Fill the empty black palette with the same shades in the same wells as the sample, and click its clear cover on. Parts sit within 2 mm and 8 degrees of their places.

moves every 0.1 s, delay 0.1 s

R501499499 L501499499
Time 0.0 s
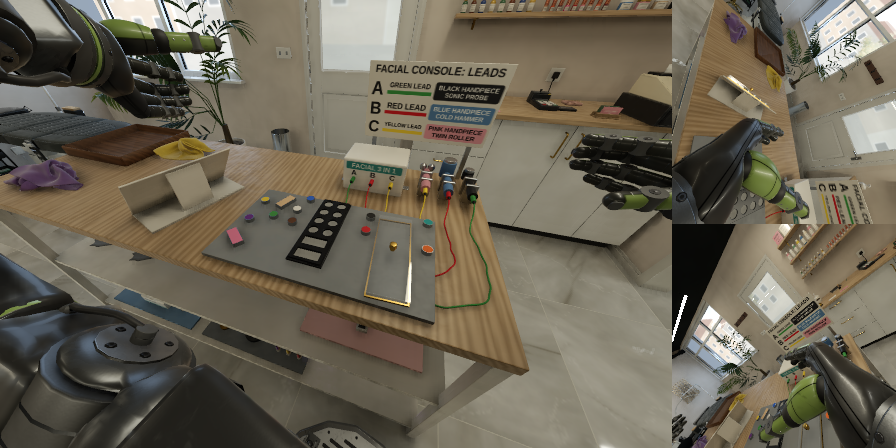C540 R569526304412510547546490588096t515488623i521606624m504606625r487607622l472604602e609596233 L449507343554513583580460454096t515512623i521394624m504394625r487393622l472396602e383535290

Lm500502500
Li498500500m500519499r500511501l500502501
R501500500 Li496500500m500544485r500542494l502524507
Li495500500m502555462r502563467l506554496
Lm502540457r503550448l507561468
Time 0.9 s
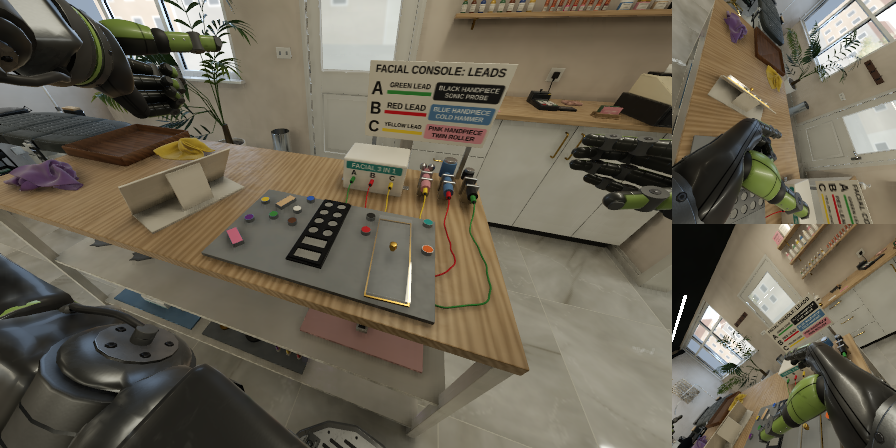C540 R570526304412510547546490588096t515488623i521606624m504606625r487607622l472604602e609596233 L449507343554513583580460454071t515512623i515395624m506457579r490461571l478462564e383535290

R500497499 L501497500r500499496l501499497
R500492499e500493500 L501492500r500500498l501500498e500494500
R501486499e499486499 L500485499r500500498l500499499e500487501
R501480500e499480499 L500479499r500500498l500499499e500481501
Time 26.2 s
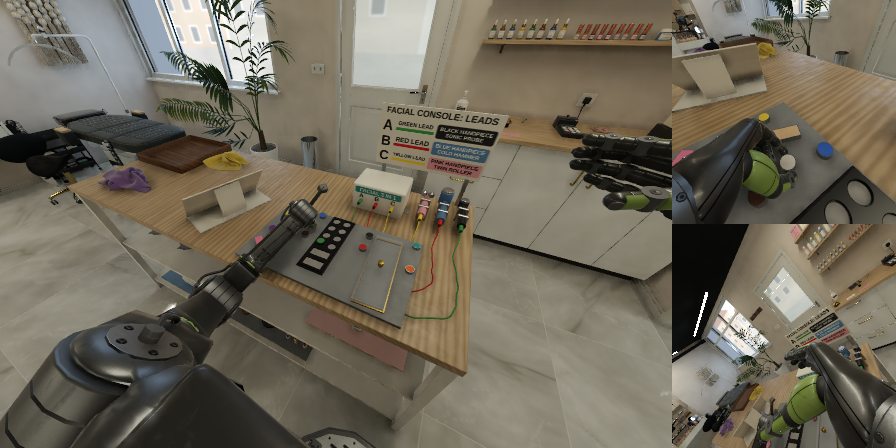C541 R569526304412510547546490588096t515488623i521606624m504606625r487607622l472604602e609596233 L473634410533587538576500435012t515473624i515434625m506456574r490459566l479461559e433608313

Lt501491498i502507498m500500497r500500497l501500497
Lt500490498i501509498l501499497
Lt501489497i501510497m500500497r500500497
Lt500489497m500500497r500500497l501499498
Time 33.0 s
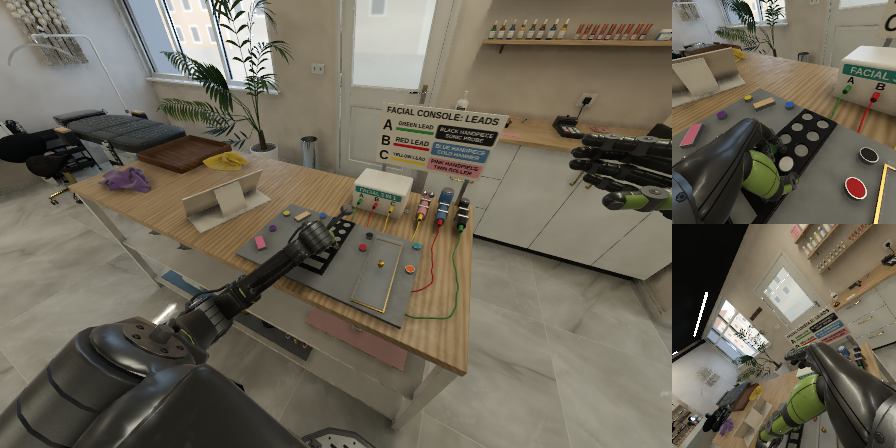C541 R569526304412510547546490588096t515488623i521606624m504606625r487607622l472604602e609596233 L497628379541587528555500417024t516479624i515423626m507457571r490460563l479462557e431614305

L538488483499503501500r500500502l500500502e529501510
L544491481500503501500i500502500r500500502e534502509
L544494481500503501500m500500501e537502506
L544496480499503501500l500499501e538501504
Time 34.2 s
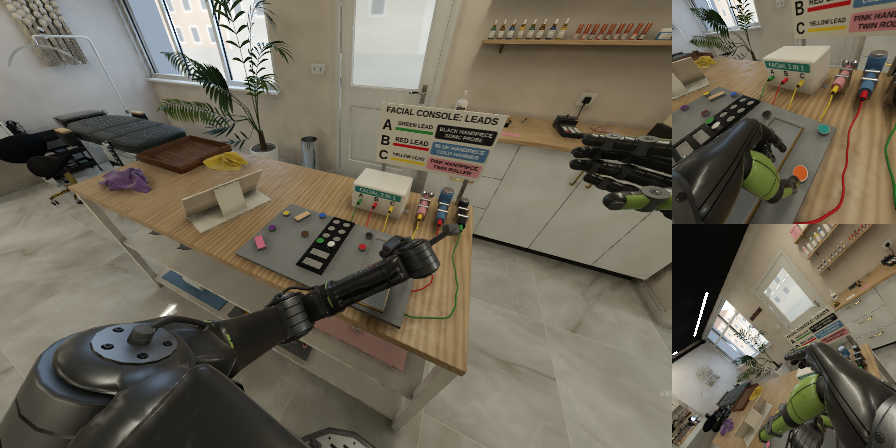C540 R569526304412510547546490588096t515488623i521606624m504606625r487607622l472604602e608596233 L550626356539590520545501411025t515481624i515425625m507457574r490460566l478461559e473614307

L506507497
L500505499
hold
hold
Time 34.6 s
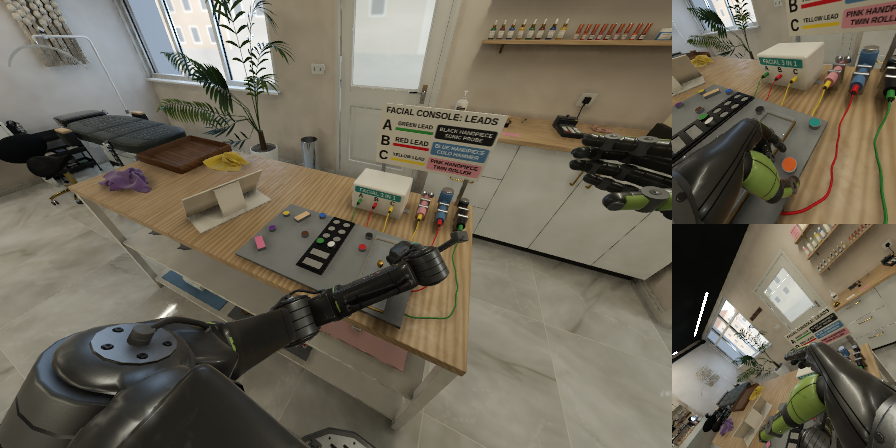C540 R569526304412510547546490588096t515488623i521606624m504606625r487607622l472604602e608596233 L553629355539590520544501410025t515481624i515425625m507457574r490460566l478461559e476614305

hold
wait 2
L497500500
hold
hold
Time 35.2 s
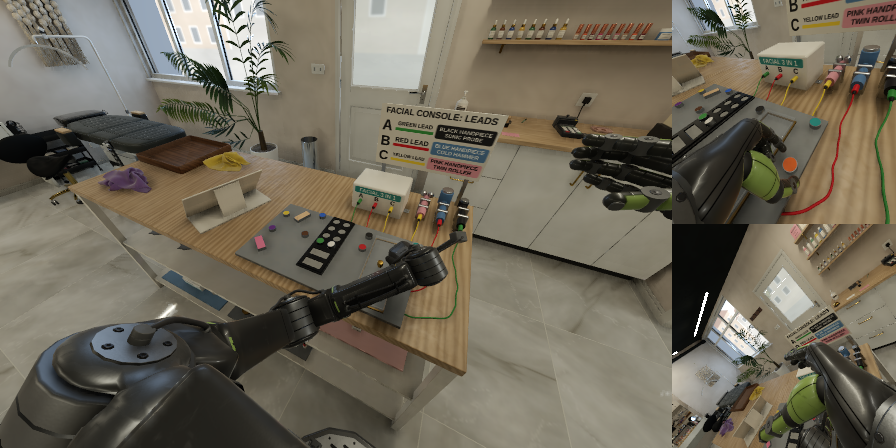C540 R569526304412510547546490588096t515488623i521606624m504606625r487607622l472604602e608596233 L552629355539590520544501410025t515481624i515425625m507457574r490460566l478461559e476614305

hold
L498503503
L498508506i500501500
L498511505t500496500i501505500
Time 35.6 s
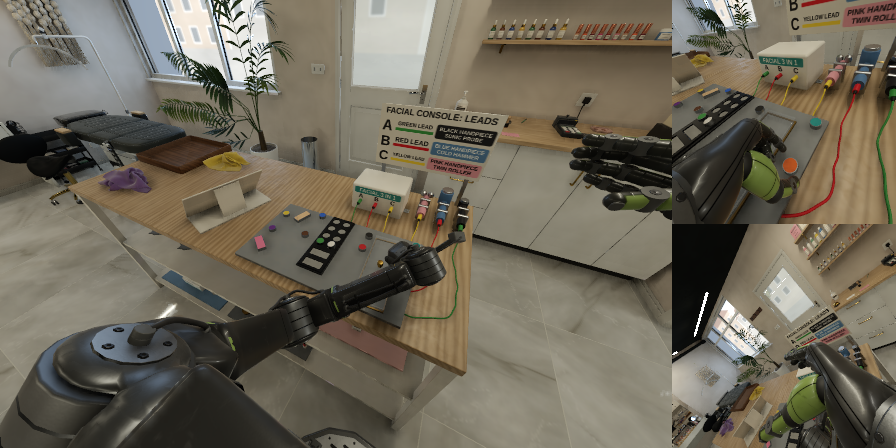C540 R569526304412510547546490588096t515488623i521606624m504606625r487607622l472604602e608596233 L552631357539590520544501410024t515481624i515425625m507457574r490460566l478461559e475614305

L498511502i500505500
L498507500t499489500i500511500
L499504500t500490500i500505500
Lt500497500i500506500
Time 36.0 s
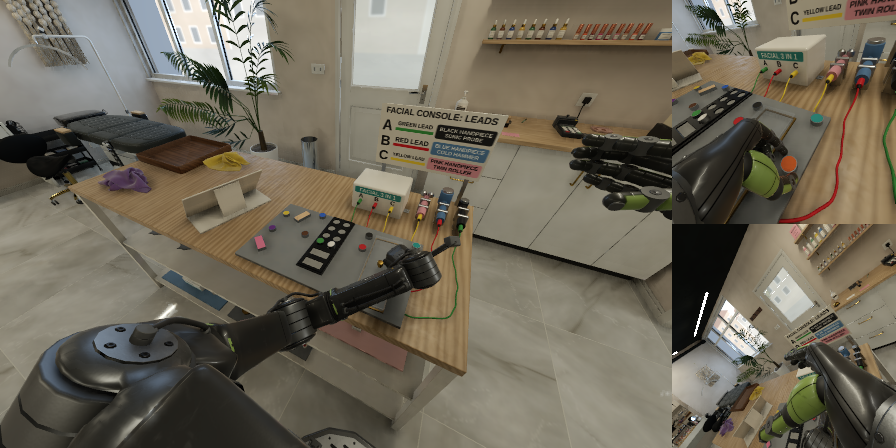C540 R569526304412510547546490588096t515488623i521606624m504606625r487607622l472604602e608596233 L552635357539590520544501410012t515473624i515434626m507457574r490460566l478461559e474615305

Li500504499
Lt500496499i501508498m500500499r500500499l501500499
Lt501491498i502512497m500500497r500500497l501500497
Lt501489497i502511497
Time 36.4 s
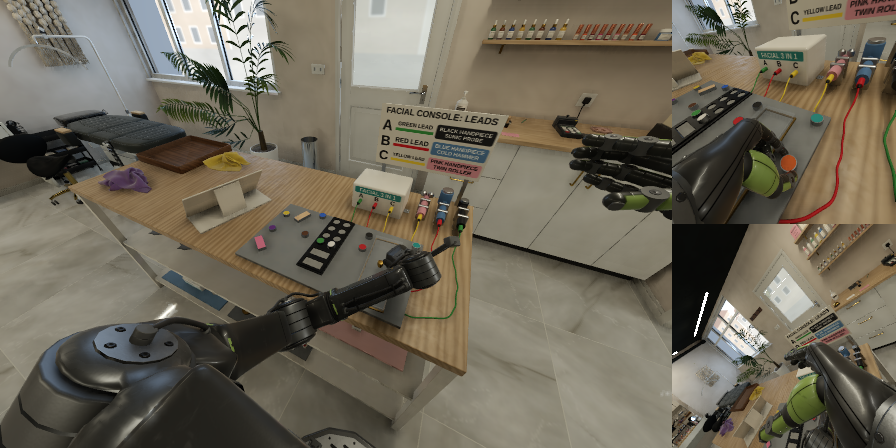C540 R569526304412510547546490588096t515488623i521606624m504606625r487607622l472604602e608596233 L552635357539590520544501410012t515473624i515436625m507457573r490460565l479461558e474615305

Lt501488497i502512497m500500497r500500497l501500497
Lt500491498i501508498
L499500499t500497499i500503499m500500501r500500501l500500501
L499499499t500502500i500499500
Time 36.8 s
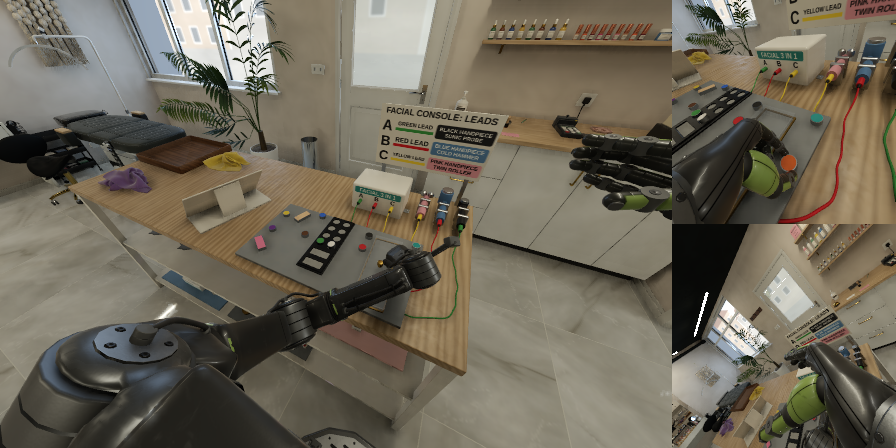C540 R569526304412510547546490588096t515488623i521606624m504606625r487607622l472604602e608596233 L552635357539590520544501410011t515473624i515436626m507457570r491460562l479461556e474615305

L499500499t500504500i500497500
L499501499t500499500i500502499m499500503r499500503l500500503
Lt500494499i500507498m499500501r499500501l500500501
L499502499t500490498i501512497m500500497r500499498l500499498
L499502500t500488498i502512497m500500497r500500497l501500497
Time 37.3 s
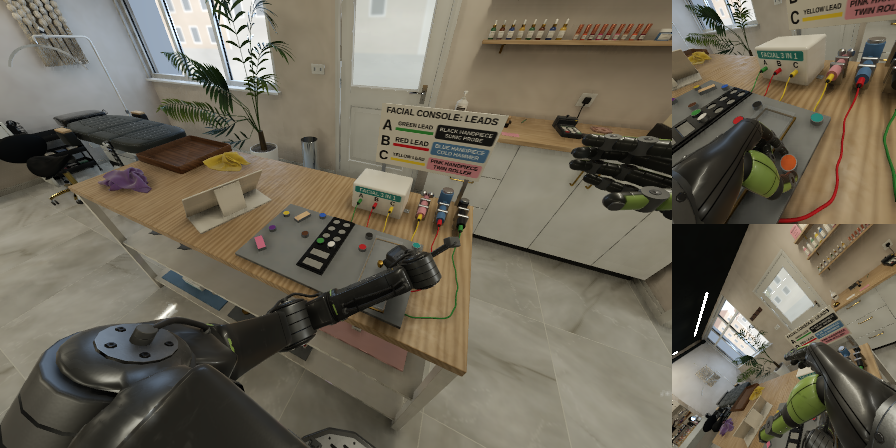C540 R569526304412510547546490588096t515488623i521606624m504606625r487607622l472604602e608596233 L552635357539590520544501410012t516473624i515435625m506457573r490460565l479461559e474615305

Lt500489498m500500497r500500497l501500497
Lm500500497r500500497l500500498
Lm500500497l500500498
L499501500m500500497r500500497l500499498
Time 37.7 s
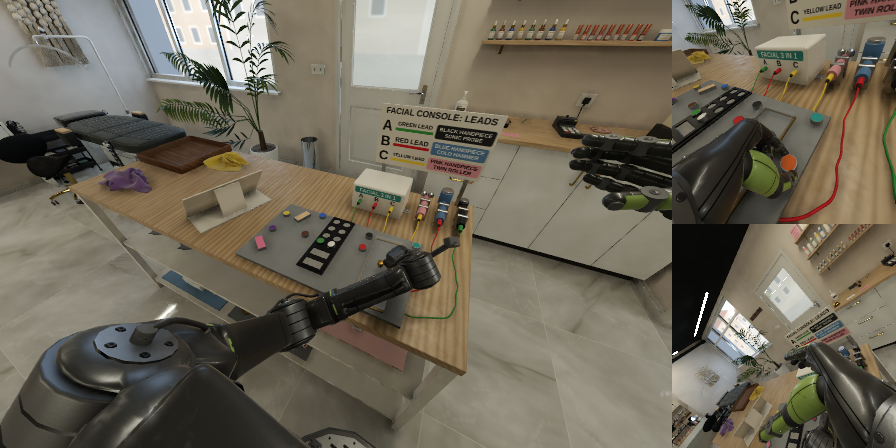C540 R569526304412510547546490588096t515488623i521606624m504606625r487607622l472604602e608596233 L552635357540590520544500410011t516473624i516436625m506457569r490460561l479460555e474615305

L499494500
L498486501m500500497r500499497l500499498
L491479505t500490498i501509498m500500497l500499498
L481477510500499500500t500494499i500505499m500499498
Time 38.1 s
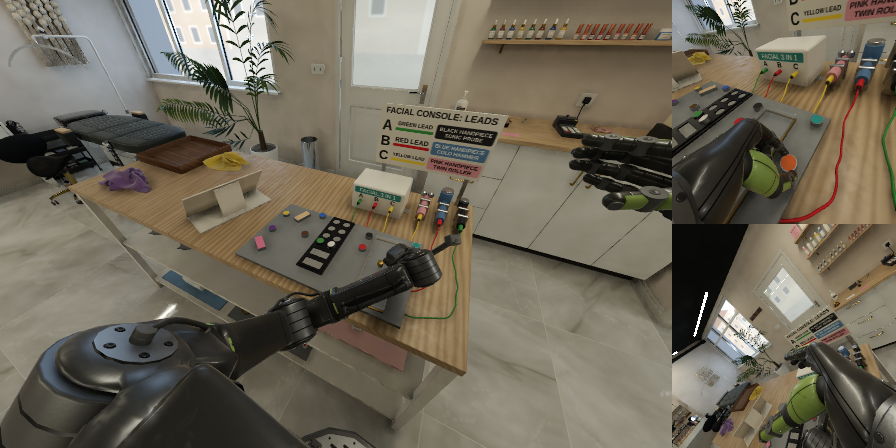C541 R569526304412510547546490588096t515488623i521606624m504606625r487607622l472604602e608596233 L552633357539590520544500410011t515473624i516436625m506456566r490460558l478459553e474615305

L469480517500498500500t500495499i500504499m500499500r500498500e482495514
L461485522500498500500i500505499m500499502r500499501l500500501e473496514
L456489524500497500500m500500502r500500502l501501502e470497511
L456492524m500500502e469498508
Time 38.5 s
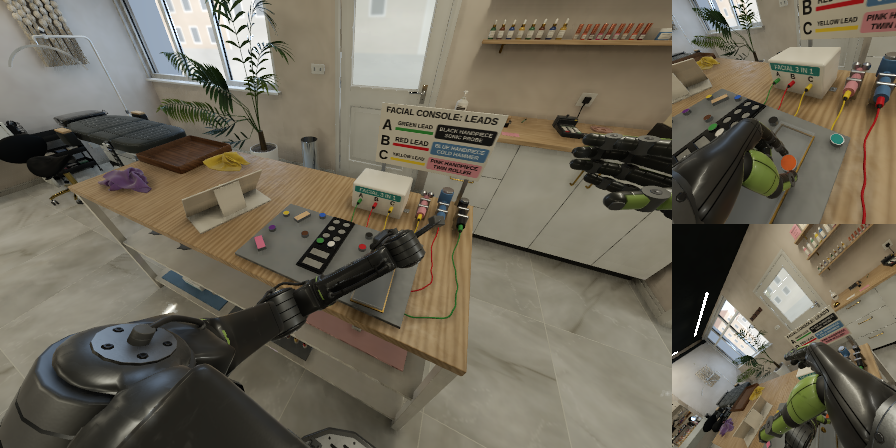C540 R569526303412510547546490588096t515488623i521606624m504606625r487607622l472604602e608596233 L540624364539590521546501411012t515473624i515435625m506456564r490458557l478459552e467613310

L456495525500498500500e469498507
L456496525500497500500e469497506
L457498524500497500500e470496504
L457499524500497500500e470495502
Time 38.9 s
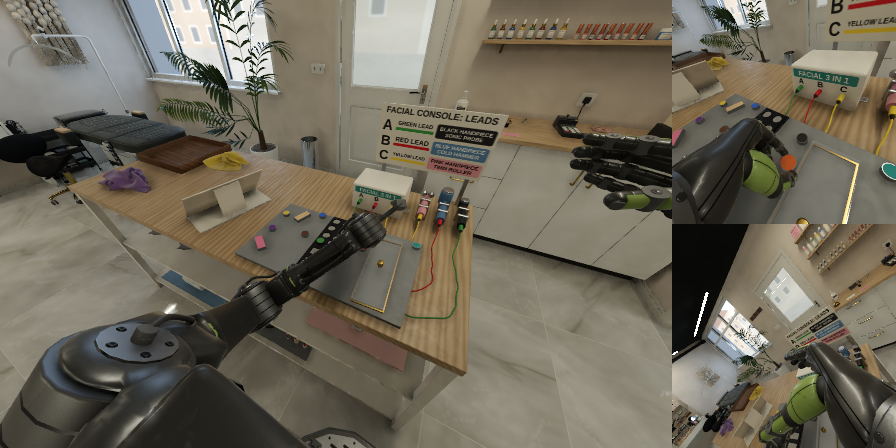C541 R569526303412510547546490588096t515488623i521606624m504606625r487607622l472604602e609596233 L518622377538590522550500413012t515473624i515435626m507456566r490459559l479460553e449612313

L456501524
L456503524500498500500
L457506524500497500500
L460508523500497500500
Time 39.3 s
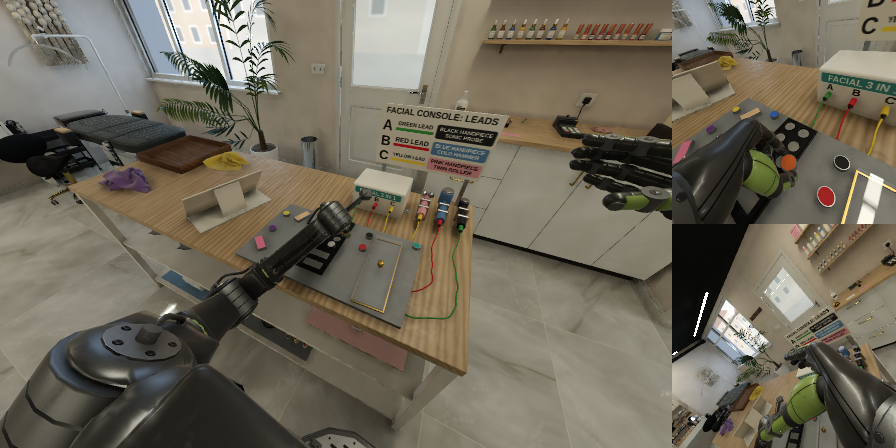C541 R569526304412510547546490588096t515488623i521606624m504606625r487607622l472604602e609596233 L499623388537590523553500415012t515473624i515435626m507456566r490459559l479460553e437610313

L469510517
L481511510501499500500e487498498
L491509504
L497506500
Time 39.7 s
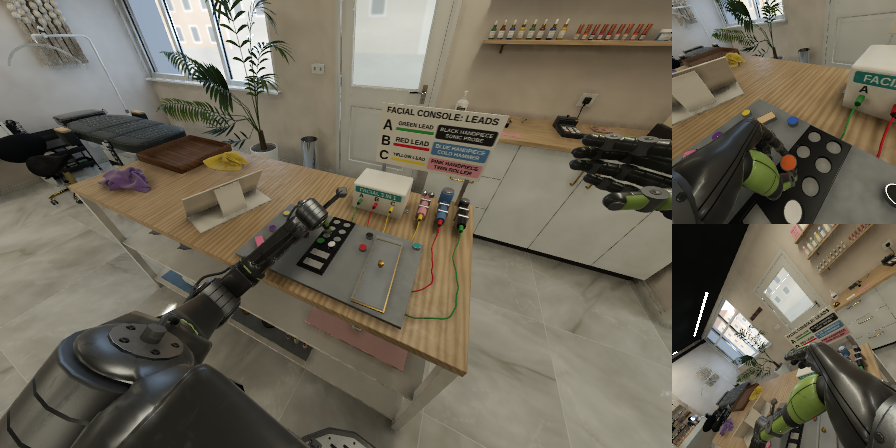C541 R569526304412510547546490588096t515488623i521606624m504606625r487607622l472604602e609596233 L488628395536590524555500416012t515473624i515435626m507456566r490459559l479460553e431609311

L500503499500499500500
hold
hold
hold
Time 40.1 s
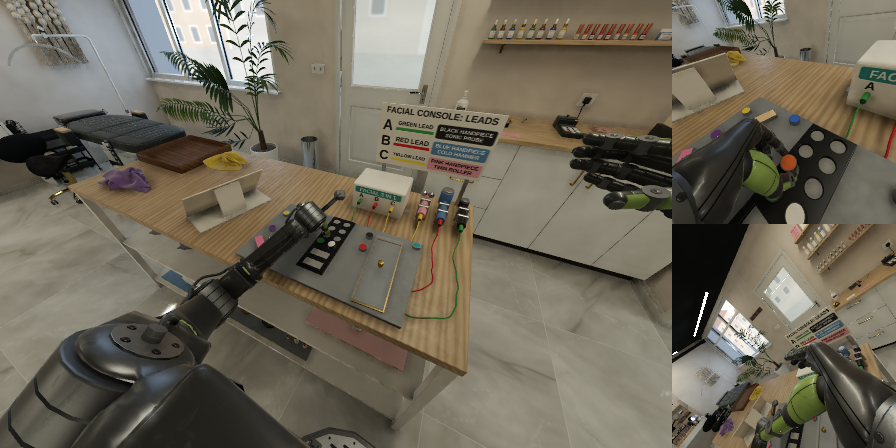C541 R569526304412510547546490588096t515488623i521606624m504606625r487607622l472604602e609596233 L488630395536590524556500417012t515473624i515435626m507456566r490459559l479460553e431609311

hold
hold
L501498498
hold
hold
L500499499
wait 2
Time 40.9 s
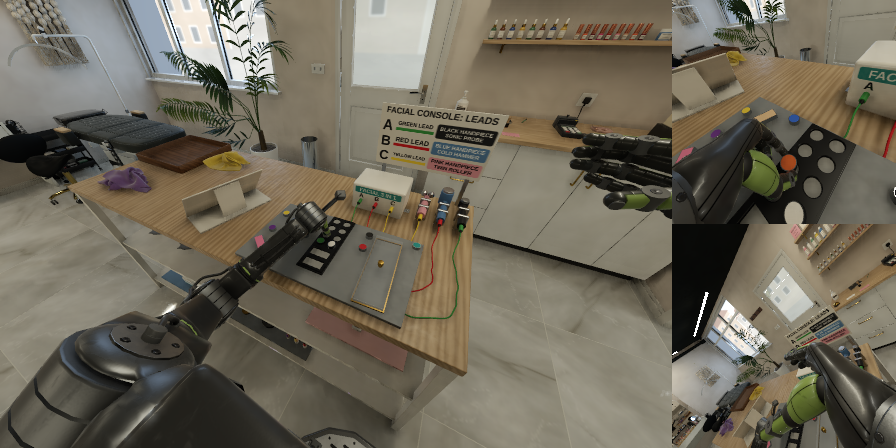C541 R569526304412510547546490588096t515488623i521606624m504606625r487607622l472604602e609596233 L488629395536590524556500417012t515473624i515435626m507456566r490459559l479460553e431609311

L501500498
L502502498
L501503498
L500502499
L500501499
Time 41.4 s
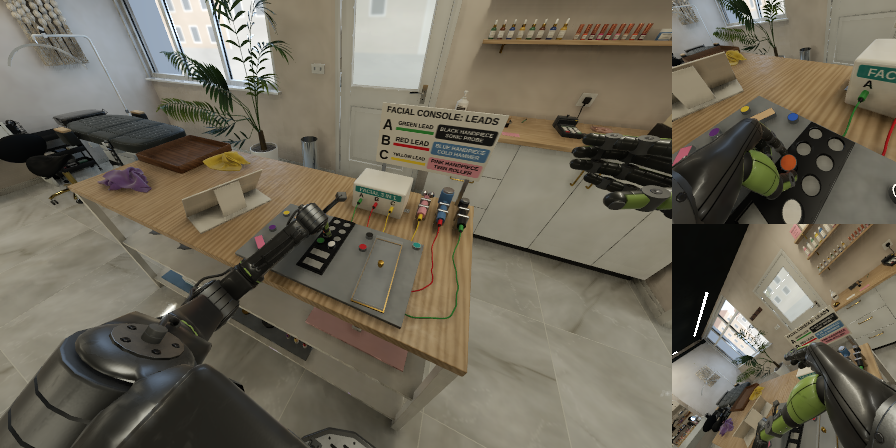C541 R569526304412510547546490588096t515488623i521606624m504606625r487607622l472604602e609596233 L488631394536590524556500417012t515473624i515435626m507456566r490459559l479460553e431610311

L500500499
L499501499
L499502499t500497499i501504499
L500502499t500499500i500501500
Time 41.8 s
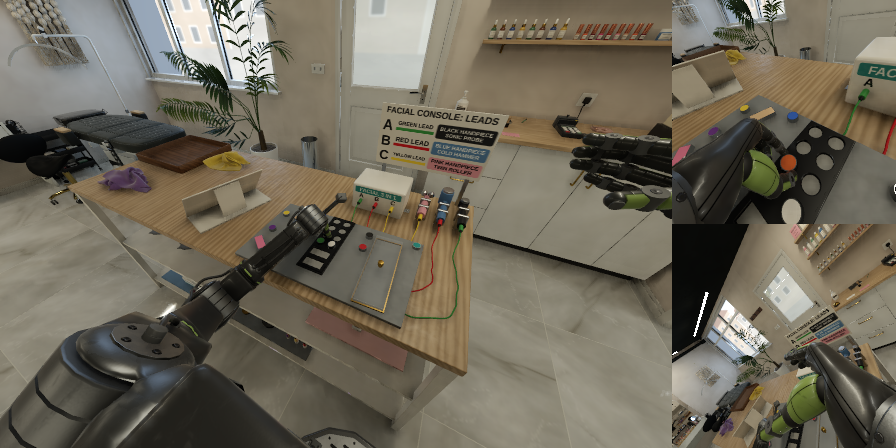C541 R569526304412510547546490588096t515488623i521606624m504606625r487607622l472604602e609596233 L489632394536590524556500417012t515473624i515435626m507456566r490459559l479460553e431610311

Lt500501500i500499500
Lt500503500i500497500
L500501499t500504500i500496500
hold
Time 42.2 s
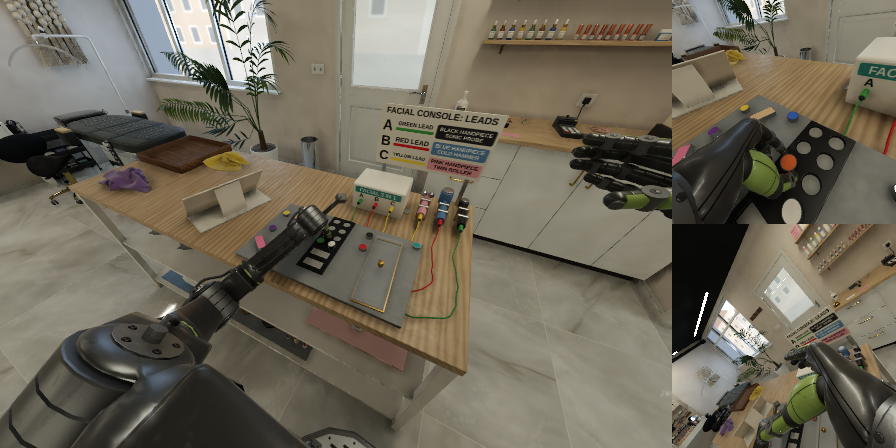C540 R569526304412510547546490588096t515488623i521606624m504606625r487607622l472604602e609596233 L489632395536590525556500417013t516473624i515434626m506456566r490459559l479460553e431610311

Lt499504500
Li499497500
Lt499503500
Li499497500
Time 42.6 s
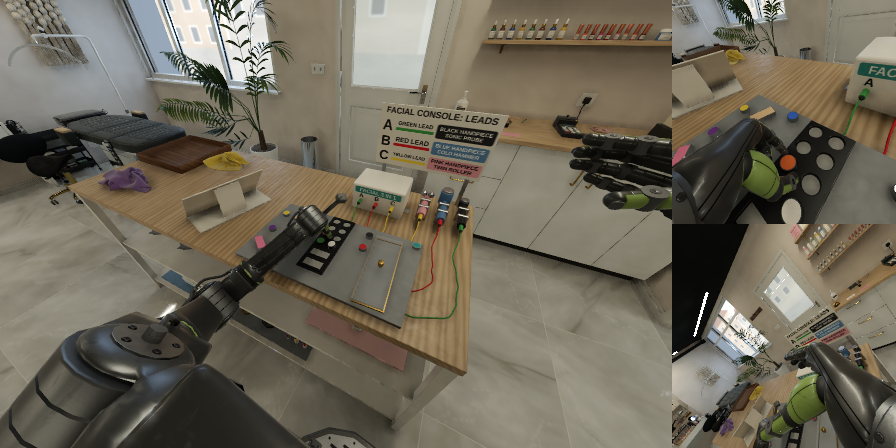C540 R569526304412510547546490588096t515488623i521606624m504606625r487607622l472604602e609596233 L489632395536590525556500417018t516476624i515431625m506456566r490459559l479460553e431610311

Lt499503501
L499499499
L499494499i500499500m500501508r500501507l500501506
L498488499t499499500i501503500m500501505r500501504l500501504
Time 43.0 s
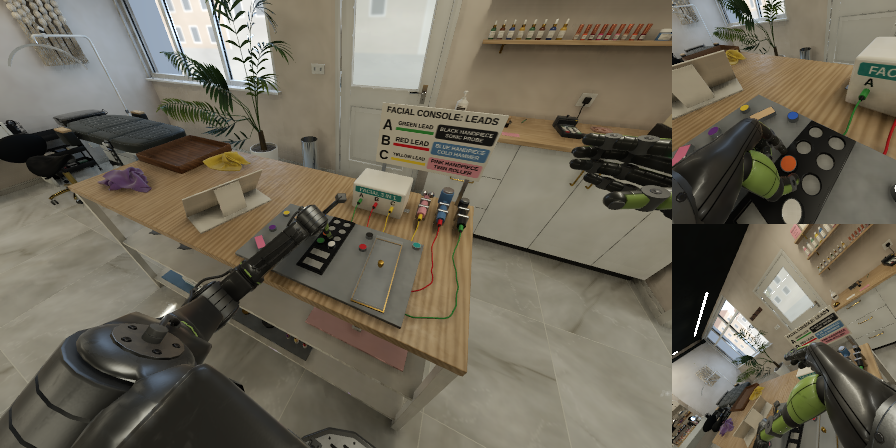C541 R569526304412510547546490588096t515488623i521606624m504606625r487607622l472604602e609596233 L488631394536590524556500417021t515479625i514429625m507456568r490459561l479460555e431610311

L488484501t500499500i501501500
L475485503501498499500t500501500i500498500m500500502r500500502l500500502
L464489505501497498500t500503500i500495500
L458492506501497498500
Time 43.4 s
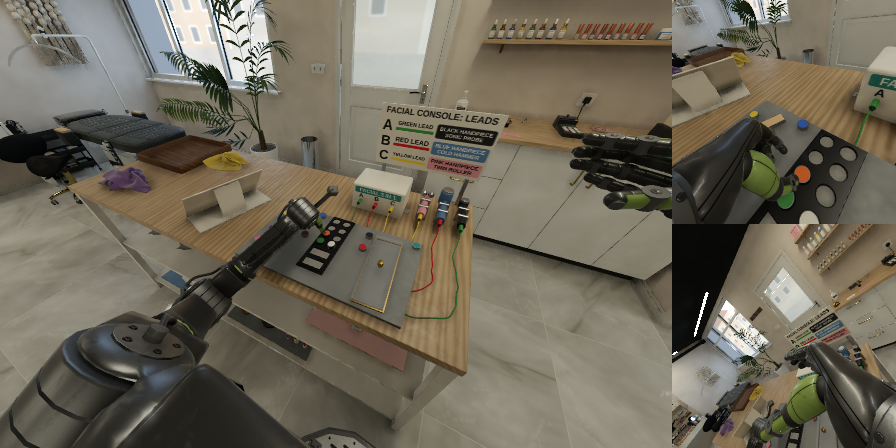C541 R569526303412510547546490588096t515488623i521606624m504606625r487607622l472604602e609596233 L479625396537589526558500418022t515479625i515428625m507457573r491460565l479461559e425608310

L455495506501497499500m500500501e471490492
L456497506501497499500e471489491
L456499506501496498500e474490489
L455500506501496498500
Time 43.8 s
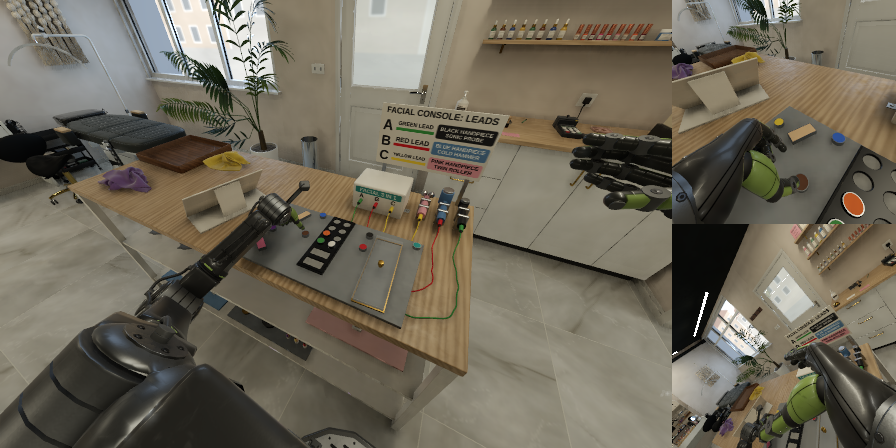C541 R569526304412510547546490588096t515488623i521606624m504606625r487607622l472604602e609596233 L462624399538588529561500421024t515481625i515425625m507457574r491460566l479461559e415604307

L455501507502496499500
L457503506502497499500
L466506504501498499500
L477506502500498500500
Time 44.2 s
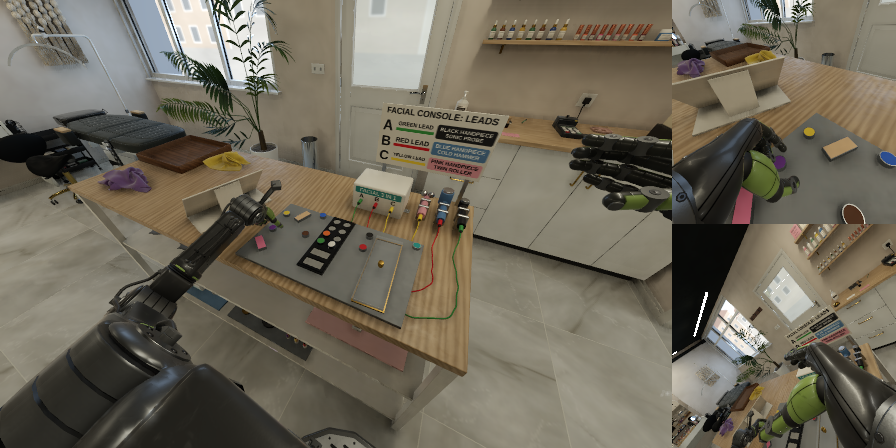C541 R569526304412510547546490588096t515488623i521606624m504606625r487607622l472604602e609596233 L441626402538586532565500424024t515481625i515425625m507457574r491460566l479461559e404600300

L489506501
L496505500
L500503498
hold
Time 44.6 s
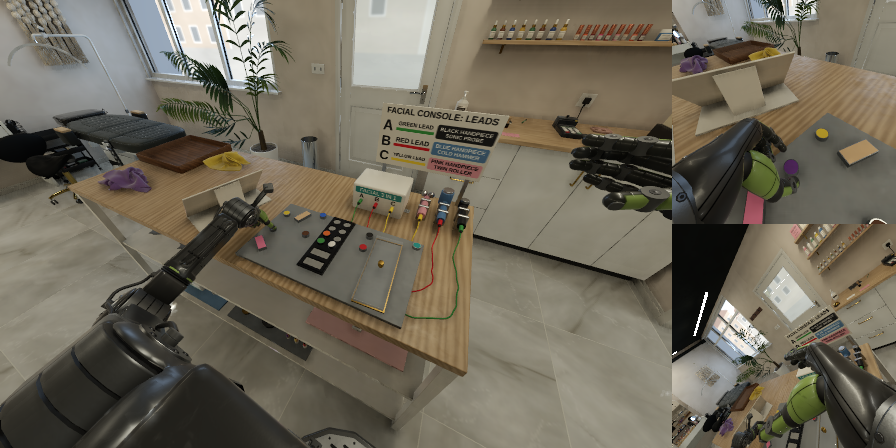C541 R569526304412510547546490588096t515488623i521606624m504606625r487607622l472604602e609596233 L438629403538587532566500425024t515481625i515425625m507457574r491460566l479461559e404601300

hold
hold
hold
L502503501
L503507503t500498500
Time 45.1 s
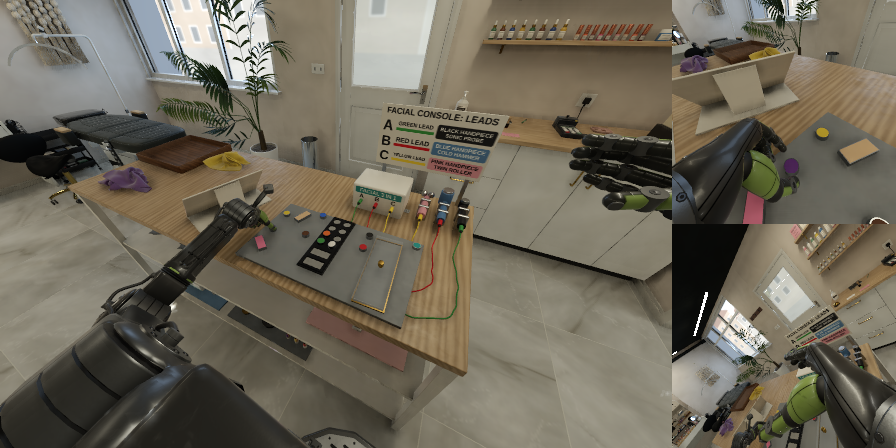C541 R569526304412510547546490588096t515488623i521606624m504606625r487607622l472604602e609596233 L438629403538587533566500425024t515481625i515425625m507457574r491460566l479461559e404601299

L502509502t500494499i500505499
L501509500t500494500i500505500
L500506499t500490500i500511500
L500503499t500499500i500501500
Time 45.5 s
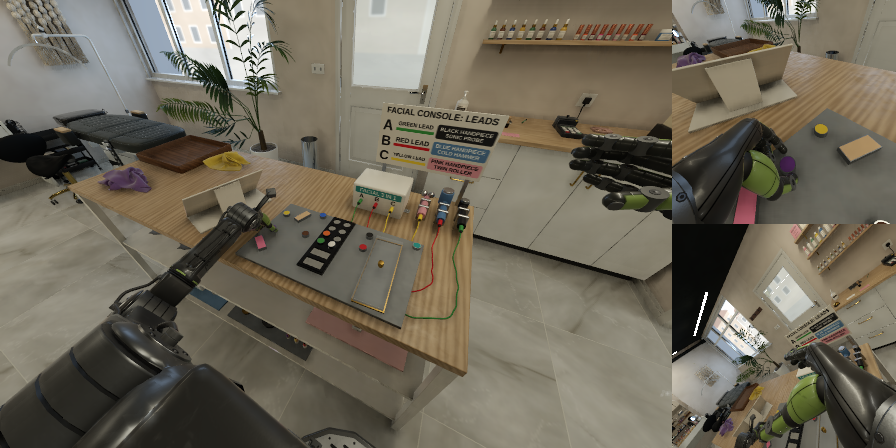C541 R569526304412510547546490588096t515488623i521606624m504606625r487607622l472604602e609596233 L439634404538587533566500425015t515474624i515431625m507457574r491460566l479461559e406603300

Lt500494499i500506499m500500499r500500499l500500499
Lt500498499i500503499m499500500r499500500l501500500
Lt500494499i501507499m500500499r500500499l500500499
Lt500490498i501510498m500500497r500500497l500500497
Ll501500497
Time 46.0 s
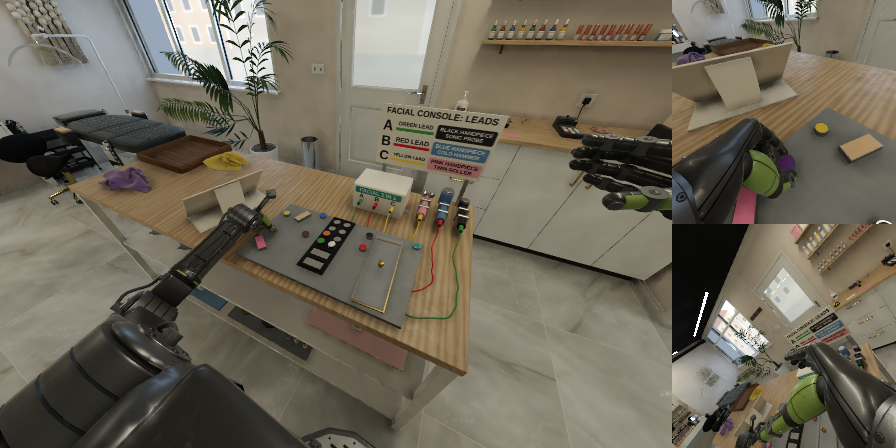C540 R569526304412510547546490588096t515488623i521606624m504606625r487607622l472604602e609596233 L439634404538587533566500425011t515472624i516434625m506457573r490460565l479461559e406603300

L500500499t501489497i501510497m500500497r500500497
Lt501492498i501507498l500500499
L500499499t500497499i500502499m500500501r500500501l499500500
Lt500501500i500499500l499500501
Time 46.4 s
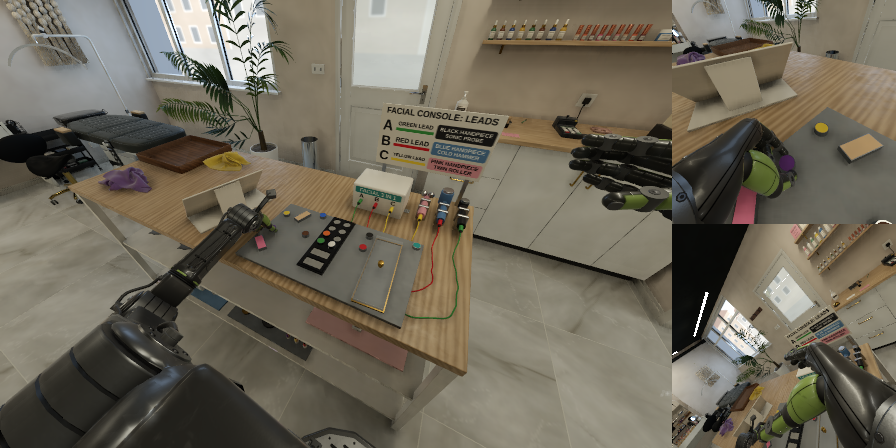C540 R569526304412510547546490588096t515488623i521606624m504606625r487607622l472604602e609596233 L439634404538587533566500425011t516472624i515435625m507457570r490460562l479461556e406603300

L500499499t500503500i500497500l500500501
L500500499t499499500i500500501m500500503r500500503l501500503
L501501498t500494499i501505499m500500502r500500502l501500502
L501501498t500490498i501509498m500500497r500499498l500499498
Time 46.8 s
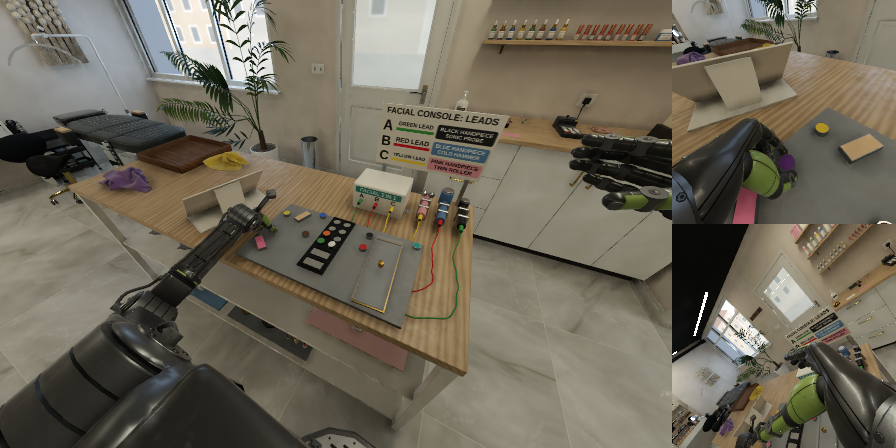C541 R569526304412510547546490588096t515488623i521606624m504606625r487607622l472604602e609596233 L439634404538587533566500425013t516473624i515432625m507457572r490460564l478461557e406603300

Lt500490498i501510497m500500497r500500497l501500497
Lt500490498i501510498m500500497r500500497l501500498
Lm500500497r500500497l501499498
Lt500490498l500500498
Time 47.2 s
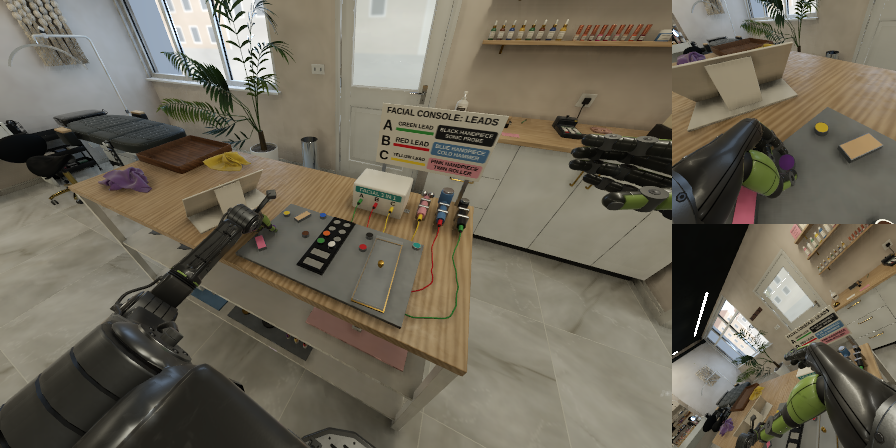C540 R569526304412510547546490588096t515488623i521606624m504606625r487607622l472604602e609596233 L439634404538587533566500425010t516471624i515434625m507457570r491460562l479460556e406603300

L500500499m500500497r499500497l500500498
L500494499t500489497m500500497r499499497l500500498
L502486499
L511480497501501500500t500493498i501506498m500499498r500499498l500499498e498494505
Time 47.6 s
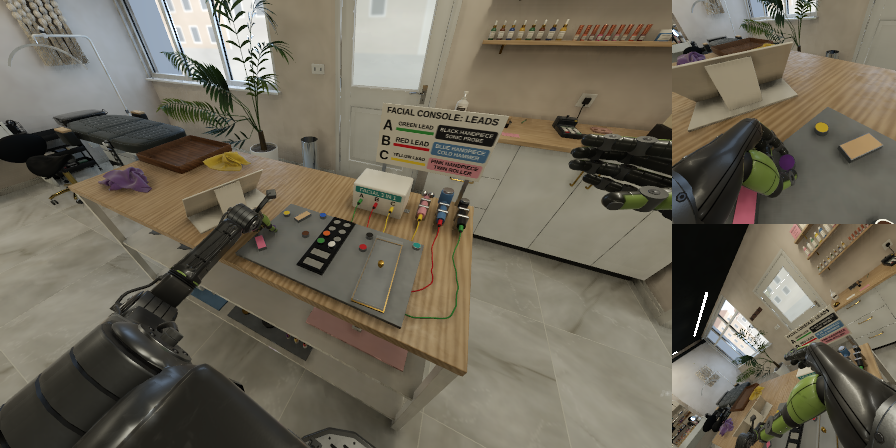C540 R569526304412510547546490588096t515488623i521606624m504606625r487607622l472604602e609596233 L439634404538587532566500425010t516471624i515434625m507457566r490459558l479460553e406603300

L522480493t500497499i500504499r500498499l500499499
L534483490500502500500m500499500r500499501l500499500
L542488489500503500500m500500502l500500501
L545492489500503500500i501504499l501501502
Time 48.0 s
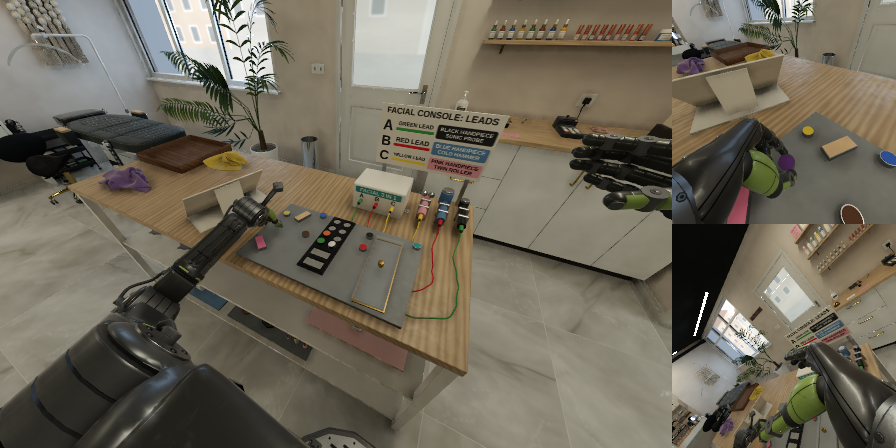C540 R569526304412510547546490588096t515488623i521606624m504606625r487607622l472604602e609596233 L450626401538587532564500423012t515472624i515434625m507456564r490458558l478459552e410603303

L545495489500503499500r500500501
L545496489500503499500
L545497488501503500500e523508509
L545498488501503500500
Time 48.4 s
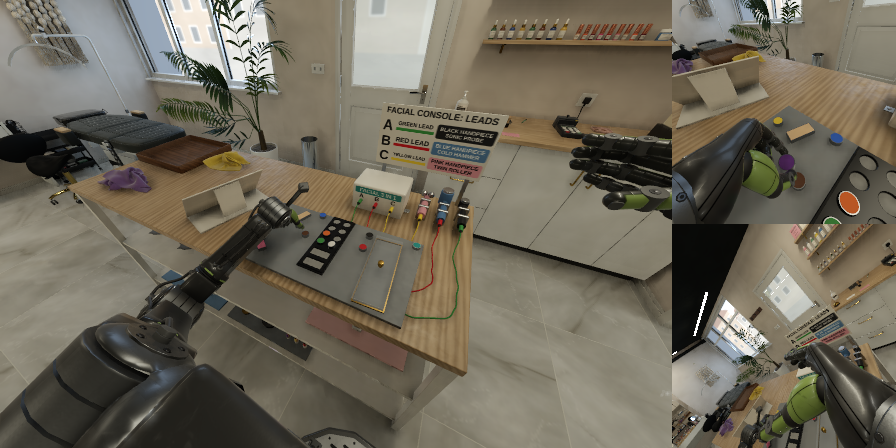C541 R569526304412510547546490588096t515488623i521606624m504606625r487607622l472604602e609596233 L470624397540586530561500420012t515472624i515434625m507456566r490458559l479460554e419607307

L544499488500503500500
L544501488500503500500
L543504489500503500500
L534506491
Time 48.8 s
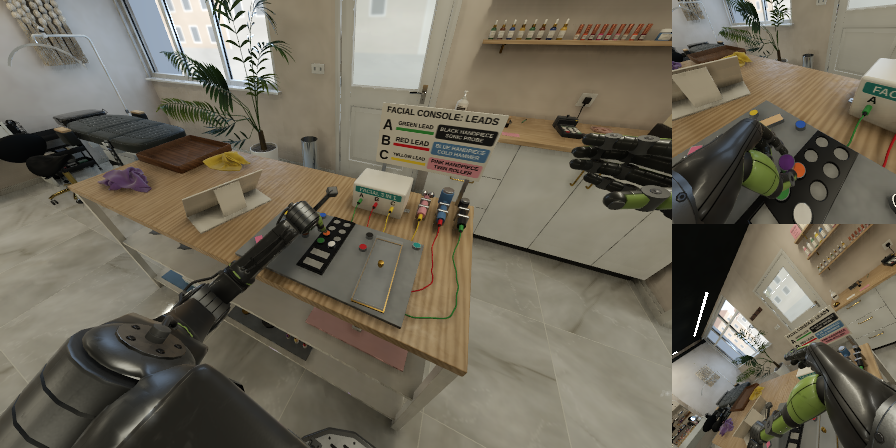C541 R569526304412510547546490588096t515488623i521606624m504606625r487607622l472604602e609596233 L487625392541586529558500418012t515472624i515434625m507456566r490458559l479460554e429610309

L523506493500501500500
L511506496
L503506498500501499500
hold
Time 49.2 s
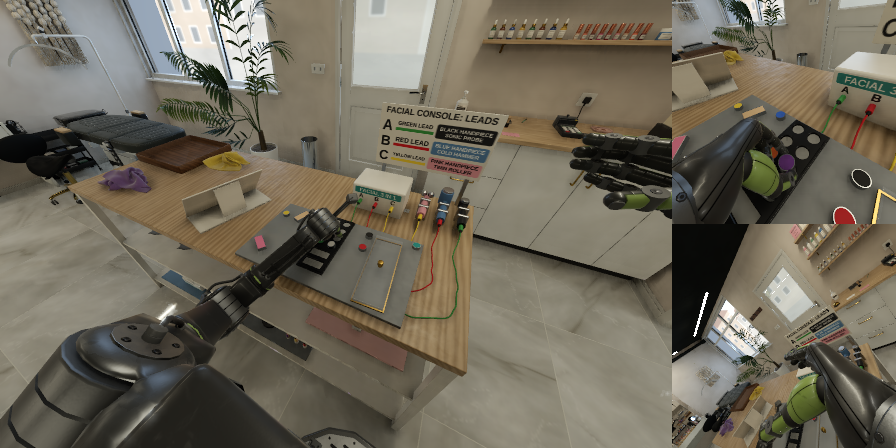C541 R569526304412510547546490588096t515488623i521606624m504606625r487607622l472604602e609596233 L498628390541587528556500417012t515472624i515434625m507456566r490458559l479460554e436613309

L499501499
hold
hold
Lt501496499m500500501
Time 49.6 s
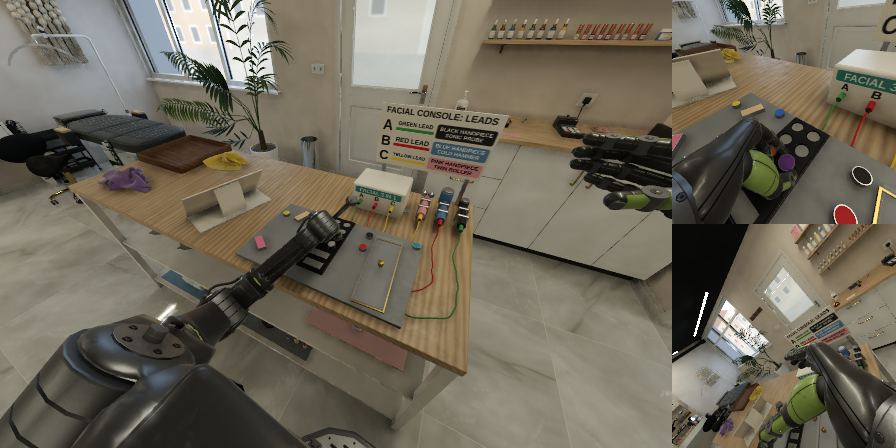C541 R569526304412510547546490588096t515488623i521606624m504606625r487607622l472604602e609596233 L498629390542586528555500417012t515472624i515434625m507456566r490458559l479460554e436613309

hold
hold
hold
L500500499
L499502500
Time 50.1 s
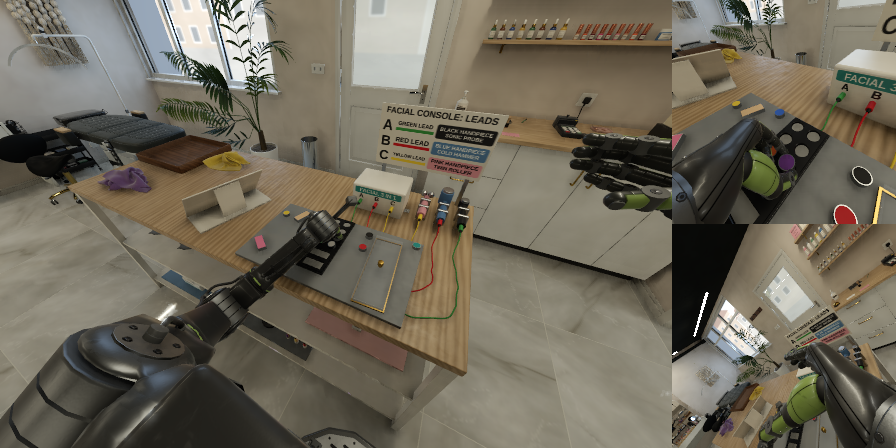C541 R569526304412510547546490588096t515488623i521606624m504606625r487607622l472604602e609596233 L498629390542586528555500417011t516471624i515433625m507456567r490458559l479460554e436613309

L499504500e499498501
L500503499
L500502499
hold
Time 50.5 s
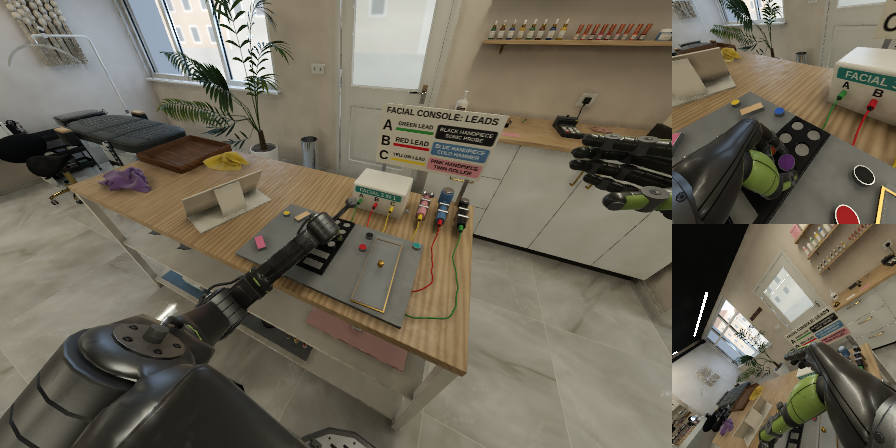C541 R569526304412510547546490588096t515488623i521606624m504606625r487607622l472604602e609596233 L498631390542586528555500417011t516471624i515433625m507456567r490458559l479460554e436613308

L499501499
L499502499i500503499
L500502499t500499500i500501500
Lt500501500i500499500
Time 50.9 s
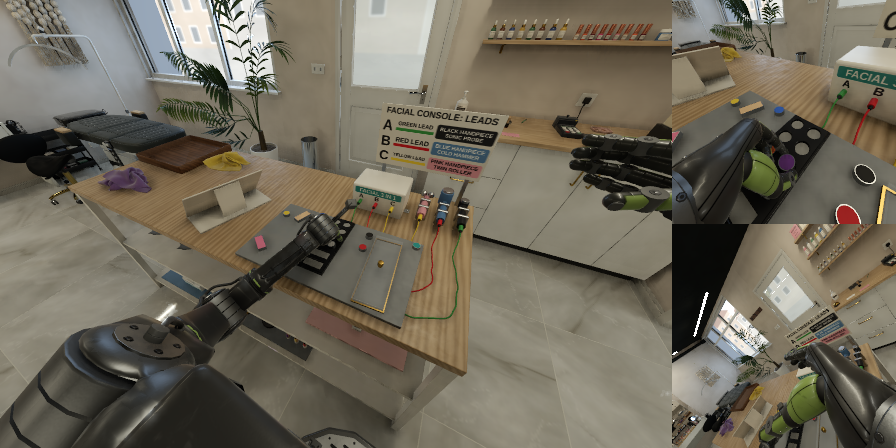C541 R569526304412510547546490588096t515488623i521606624m504606625r487607622l472604602e609596233 L498632390542586528555500417011t516472624i515433625m507456567r490458559l479460554e435614308

Lt500503500i500497500
L500501499
hold
hold
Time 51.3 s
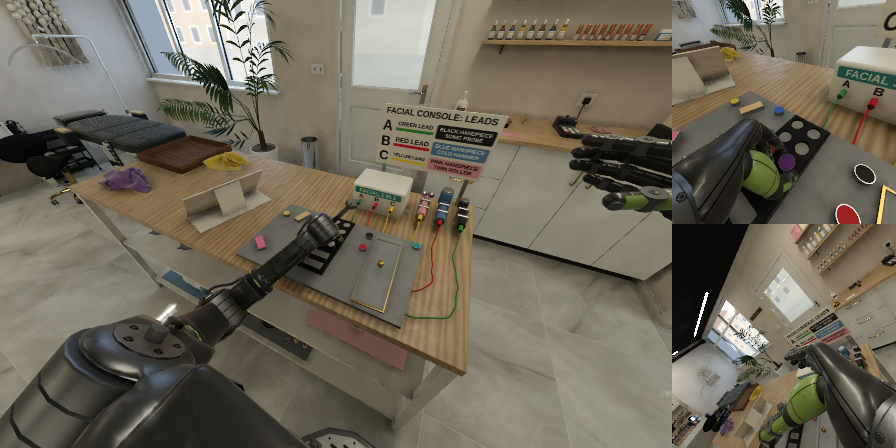C540 R569526304412510547546490588096t515488623i521606624m504606625r487607622l472604602e609596233 L498632390542586528555500417014t516473624i516432625m507456567r490458559l479460554e436614308

Lt499502500
hold
Li500498501
hold
hold
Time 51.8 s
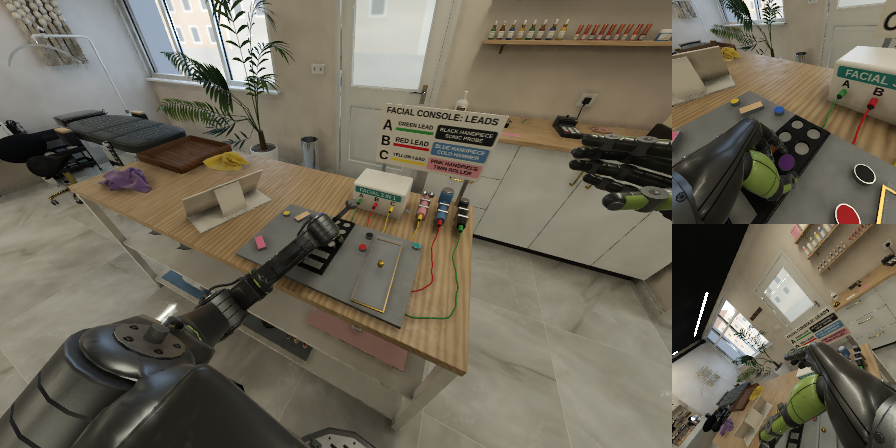C540 R569526304412510547546490588096t515488623i521606624m504606625r487607622l472604602e609596233 L498632390542586528555500417016t516475624i516432625m507456567r490458559l479460554e436614308

Lt500499500
Li499497500
Lt499497501i499503500m499500507r500502507l500501506
Li499504500
L499502499t500497500
L499502499t500501500i500506500m500500502
